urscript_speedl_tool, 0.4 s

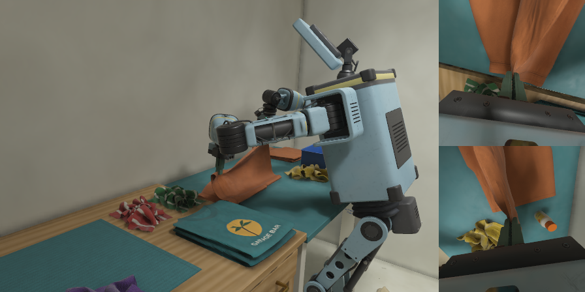R 249 367 1708, -6 100 7, -78 -9 62, 3. L 7 460 1416, -8 99 6, 78 10 -62, 4. Base. Camera 1381, 0 24 97, 100 -2 0

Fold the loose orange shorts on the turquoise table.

speedl(in_tool([0.000, 0.000, 0.000, 0.00, 0.00, 0.00]), a=5) # right
rq_move(255) # right
speedl(in_tool([0.000, 0.000, 0.000, 0.00, 0.00, 0.00]), a=5) # left
rq_move(255) # left
set_base([0.003, 0.000, 0.000])
